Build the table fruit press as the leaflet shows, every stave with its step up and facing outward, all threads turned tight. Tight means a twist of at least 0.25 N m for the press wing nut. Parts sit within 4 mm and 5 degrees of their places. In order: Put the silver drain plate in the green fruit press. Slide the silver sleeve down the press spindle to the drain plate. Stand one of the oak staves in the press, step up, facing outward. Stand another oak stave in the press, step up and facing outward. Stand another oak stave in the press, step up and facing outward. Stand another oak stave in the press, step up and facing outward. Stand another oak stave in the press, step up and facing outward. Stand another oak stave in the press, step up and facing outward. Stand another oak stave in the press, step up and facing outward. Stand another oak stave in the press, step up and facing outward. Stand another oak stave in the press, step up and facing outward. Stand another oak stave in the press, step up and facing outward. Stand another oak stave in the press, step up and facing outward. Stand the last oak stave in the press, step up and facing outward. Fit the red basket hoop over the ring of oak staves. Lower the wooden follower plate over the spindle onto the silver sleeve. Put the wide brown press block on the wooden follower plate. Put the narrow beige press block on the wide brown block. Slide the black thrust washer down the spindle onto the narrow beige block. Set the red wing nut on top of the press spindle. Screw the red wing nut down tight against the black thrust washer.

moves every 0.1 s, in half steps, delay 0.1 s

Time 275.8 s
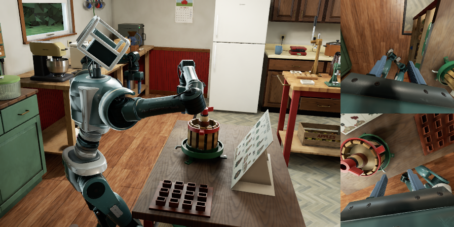C520 R523626606500600499461499408055e525590533 L449633709500600500593500464058e379593729

hold
hold
hold
hold
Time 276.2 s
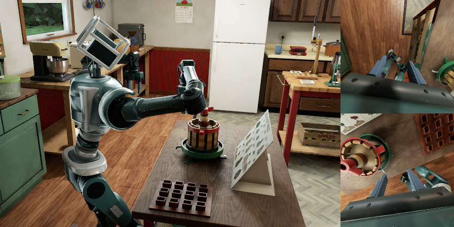C520 R523626606500600499461499408055e525590533 L449633709500600500593500464058e379593729

hold
hold
hold
hold
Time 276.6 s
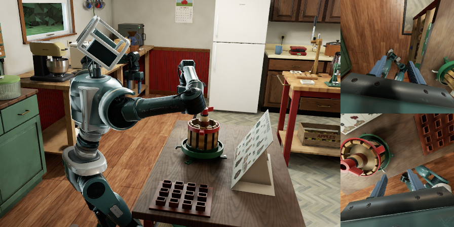C520 R523626606500600499461499408055e525590533 L449633709500600500593500464058e379593729

done
